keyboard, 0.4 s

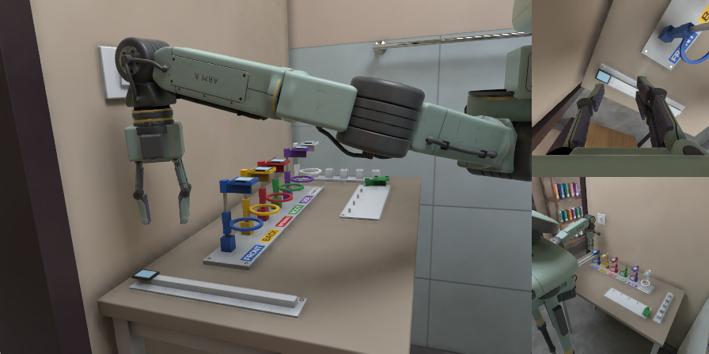R -182 198 638, 0 100 0, 99 -1 11, 52. Base. Camera 324, -1 22 97, 100 5 0

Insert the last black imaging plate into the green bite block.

> a33 f51 s10 e23
